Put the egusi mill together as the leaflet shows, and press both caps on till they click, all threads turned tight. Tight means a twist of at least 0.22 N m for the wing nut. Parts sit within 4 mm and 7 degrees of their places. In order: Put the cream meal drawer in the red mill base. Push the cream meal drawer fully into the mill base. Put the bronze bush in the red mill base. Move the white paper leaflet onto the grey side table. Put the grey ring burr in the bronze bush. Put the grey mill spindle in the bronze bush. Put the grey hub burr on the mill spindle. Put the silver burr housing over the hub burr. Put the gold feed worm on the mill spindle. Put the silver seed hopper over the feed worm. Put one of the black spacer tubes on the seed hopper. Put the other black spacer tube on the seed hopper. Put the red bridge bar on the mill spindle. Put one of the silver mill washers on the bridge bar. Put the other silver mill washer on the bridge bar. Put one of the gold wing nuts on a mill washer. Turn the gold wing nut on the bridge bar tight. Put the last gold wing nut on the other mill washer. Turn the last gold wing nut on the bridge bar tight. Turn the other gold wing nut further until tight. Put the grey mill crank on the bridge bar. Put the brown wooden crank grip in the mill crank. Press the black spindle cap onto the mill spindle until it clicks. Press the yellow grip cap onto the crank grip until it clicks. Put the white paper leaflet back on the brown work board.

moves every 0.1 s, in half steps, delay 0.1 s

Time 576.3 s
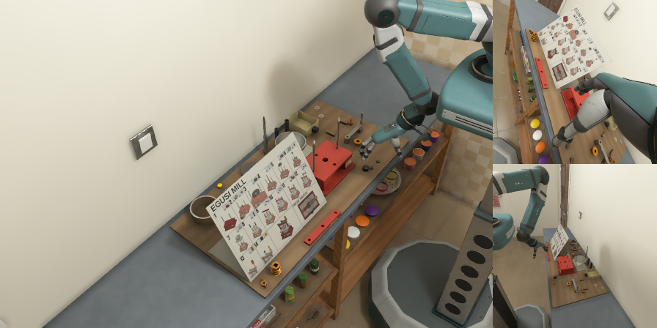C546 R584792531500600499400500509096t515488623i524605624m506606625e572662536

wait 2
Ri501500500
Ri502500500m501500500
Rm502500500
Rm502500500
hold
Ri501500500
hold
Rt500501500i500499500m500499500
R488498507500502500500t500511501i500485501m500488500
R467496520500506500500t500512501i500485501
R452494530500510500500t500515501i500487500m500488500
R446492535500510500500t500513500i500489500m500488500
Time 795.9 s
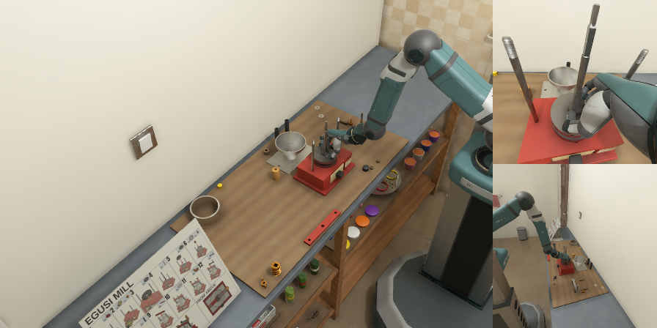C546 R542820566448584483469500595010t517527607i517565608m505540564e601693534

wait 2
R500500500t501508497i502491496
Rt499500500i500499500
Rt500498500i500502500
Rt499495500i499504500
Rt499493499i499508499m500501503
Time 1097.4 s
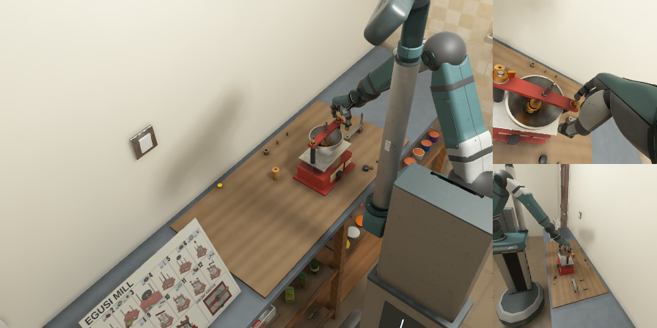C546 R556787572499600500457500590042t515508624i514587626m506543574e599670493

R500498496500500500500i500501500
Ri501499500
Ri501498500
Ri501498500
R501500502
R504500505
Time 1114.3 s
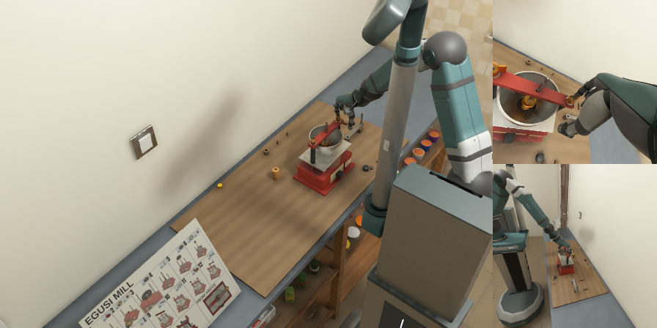C546 R560787574500600501459499591042t515508624i515587625m506543574e600670494

Ri498482499
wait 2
Ri498481499
hold
Ri498480498
hold
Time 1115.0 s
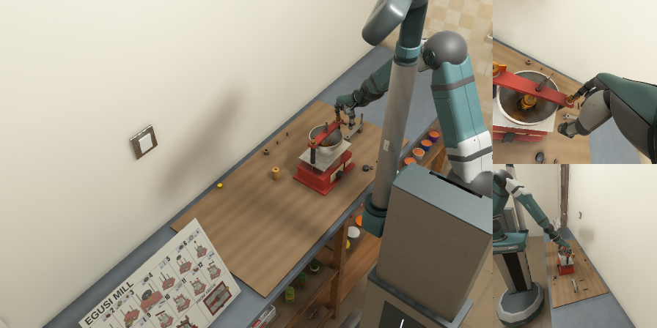C546 R560787574500600501459499591042t515508624i515587625m506543574e600670494

Ri498479498
hold
R517500499
R509498500498502501500
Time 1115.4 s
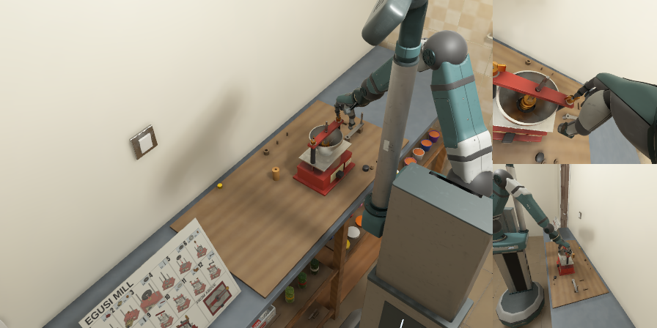C546 R560787574500600501460499591041t515508624i514585625m506543574e600670494

R502498504498500501500i499480498
R495496504
R496496502500500500500i501484498
R499496498i501488499
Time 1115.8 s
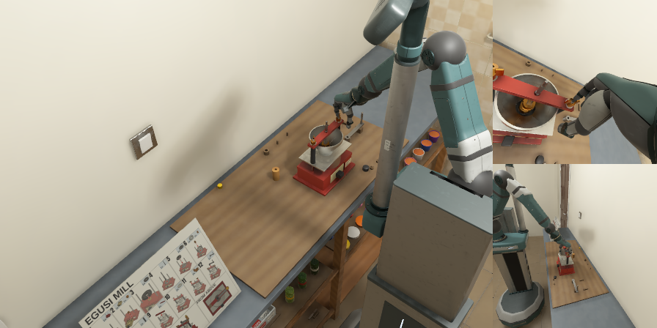C546 R558787576500600500459500591037t515508624i513577625m506543574e599671495

Ri501492499
R502500495499500498500i501494499
Ri501496500
Ri501497500
R501500497500500500500i501499500
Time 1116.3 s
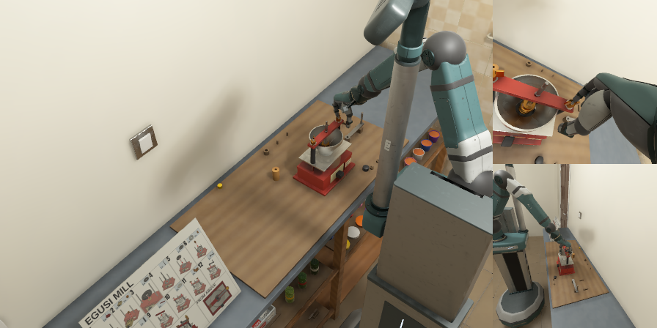C546 R558786575500600500459500591037t515508624i514578625m506543574e599671495

Ri501500500
R504502498i501501500
Ri501502500
Ri501503500
R499500498i501503500
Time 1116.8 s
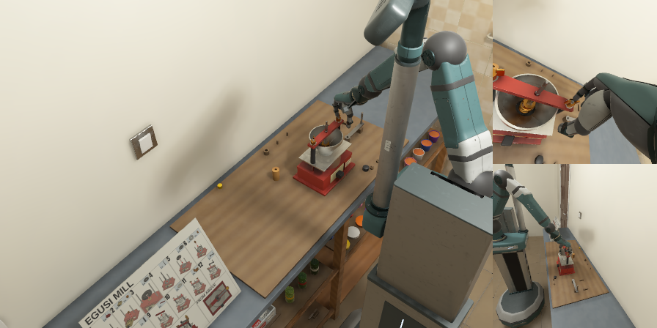C546 R558786575500600500459500591038t515508624i515580625m506543574e599671495

R499486498i501504500
R500464500i501503501
R500452500i500503500
R500454500
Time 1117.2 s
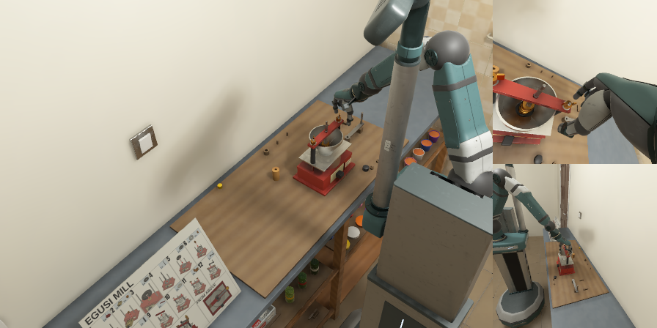C546 R558780575500600500459500591041t515508624i516585626m506543574e601668491

R500468500i499501500
hold
hold
hold
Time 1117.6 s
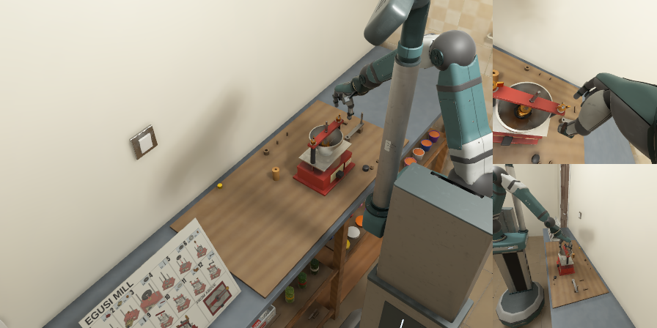C546 R558776575500600500459500591041t515508624i515586626m506543574e602667489

hold
Rt500499500i500501500m500500501
Rt500495501i502507501m499502514
Rt500487501i505511501m498517537
Rt500483499i506516499m499541547
Rt501485498i506512498m501552535
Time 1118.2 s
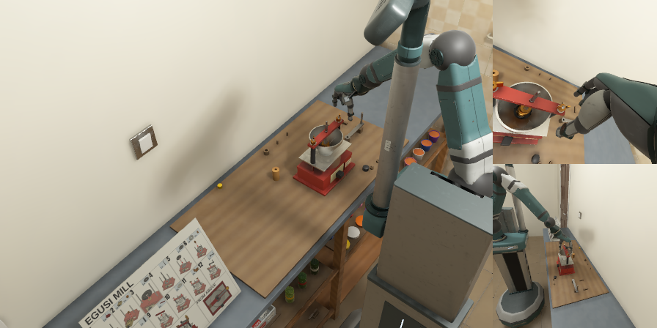C546 R558776575500600500459500591066t515496625i519598626m505557610e602667489

Ri505508498m502542515
Ri503503499m501526502
Rm501514500
Rm500508500
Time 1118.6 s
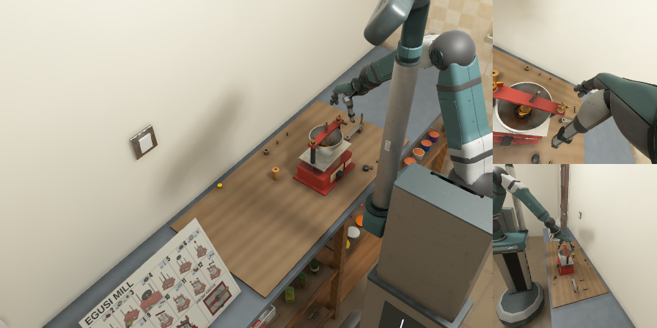C546 R558776575500600500459500591096t516488623i524604625m506603625e602667489

hold
R493500499t499516502i500489501m500488500
R480502494500496500500m500488500
R473506490500494500500t500514501i500489500m500489500
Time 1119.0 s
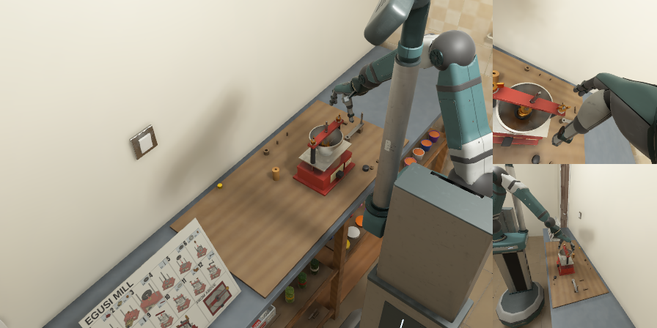C546 R556777575500600500457500591082t515499625i524595626m506597626e601667489

R473506490500494500500t500509499i500492499m500488500
R481504493500496500500t500509499i500491499m500488499
R489502496t500511500i500490500m500488500
Rt500512500i500488500m500488500
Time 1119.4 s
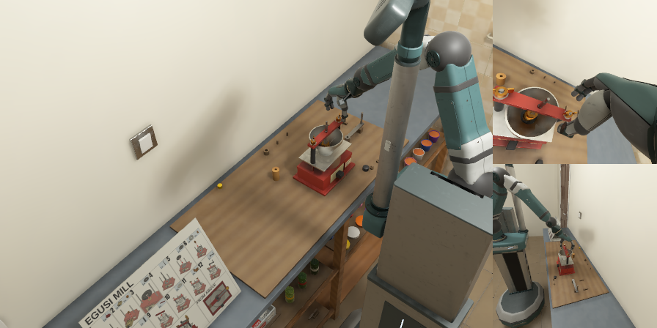C546 R552778573500600500455500589058t515511624i524584625m506583625e600668490

Rt500511500i500488500m500488500
Rt500509500i500490500m500495500
Rt500502500i500495500m500495500 B501500500
Rt500502500i500497500 B506500500
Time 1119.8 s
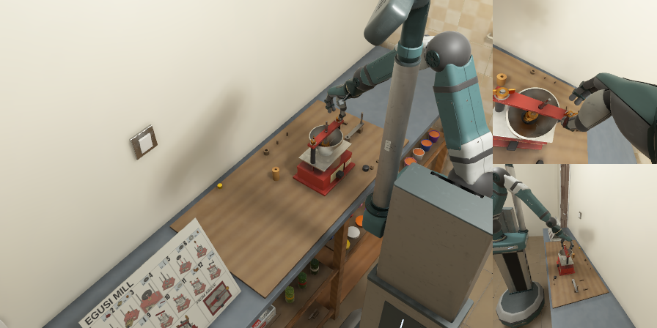C546 R552778573500600500455500589036t515522624i524572626m506573625e600668490

Rt500503499i500497499m500497499 B516500500
Rt501515497i499492498m500493498 B527500500
Rt500505499i500497499m500497499 B537500501
Rt501510498i500495500m500494499 B546500501
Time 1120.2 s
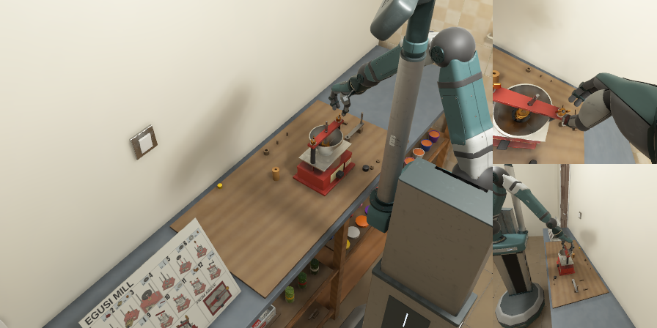C546 R561778583500600500455500589021t516530623i523566624m506567624e607668497

Rt499493501i501505501m500503501 B554500501
B560500500
Rt499492502 B565500500
B568500500
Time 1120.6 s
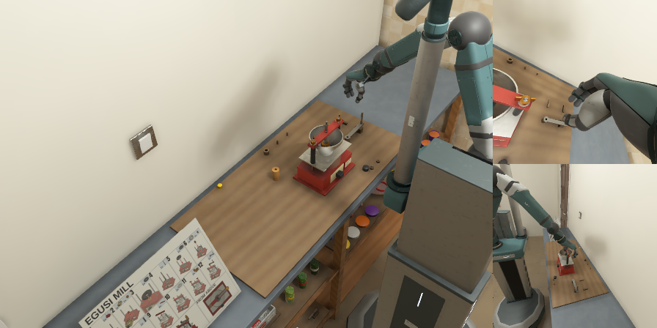C546 R576778599500600500455500589030t515525624i524570625m506569625e624668515

B569500501
B568500501
B566500500
B562500500
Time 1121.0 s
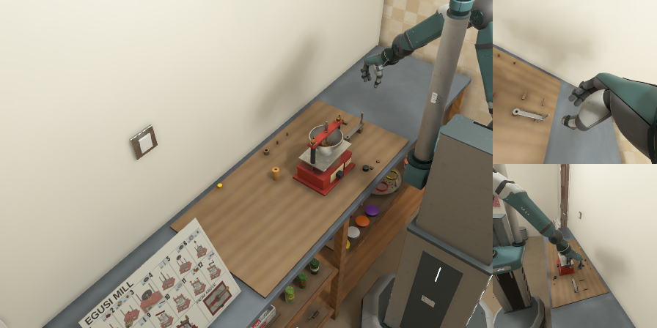C546 R596778620500600500454500589032t515523625i524571625m506570625e643668536

B556500500
B549500500
B541500500
B531500500
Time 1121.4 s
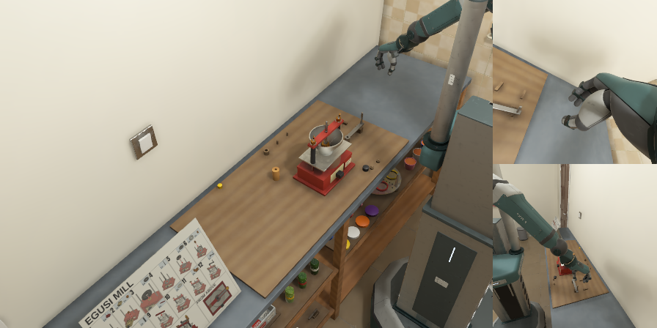C546 R611778636500600500454500589032t515523625i524571625m506570625e658668552

B520500500
B509500500
hold
hold
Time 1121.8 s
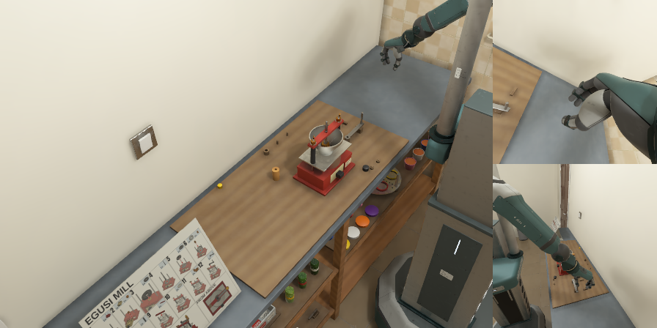C546 R614778639500600500454500589032t515523625i524571625m506570625e662668556

hold
hold
R486518489500496500500
R467538476500492500500
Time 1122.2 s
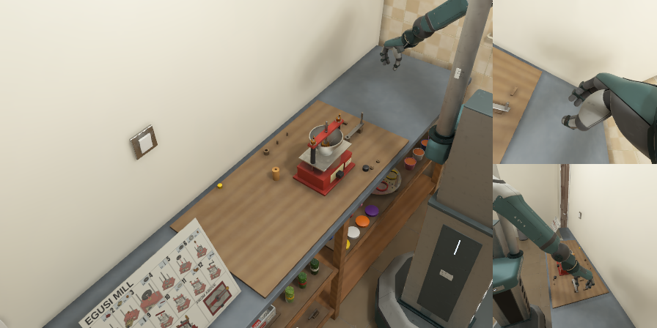C546 R613779638500600500454500589032t515523625i524571625m506570625e661668556

R450560464500488500500
R437574454500484500500
R429586447500482500500
R425590443500480500500
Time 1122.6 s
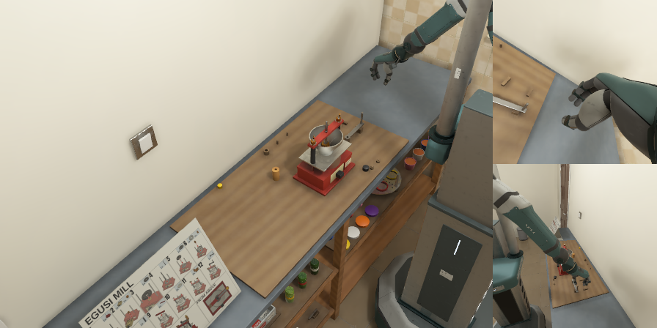C546 R599796628500600500443501582032t515523625i524571625m506570625e652674561

R422592442500480500500
R423588443501480502500
R429582447501482502500
R436572453500484500500
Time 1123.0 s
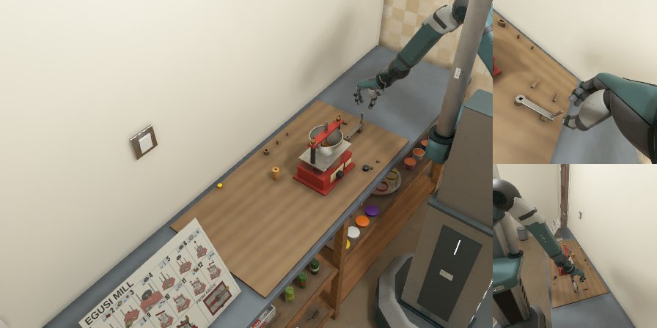C546 R586813619500600500433500574032t515523625i524571625m506570625e639685565

R452556463500488500500
R466538474501492502500
R482518486
hold
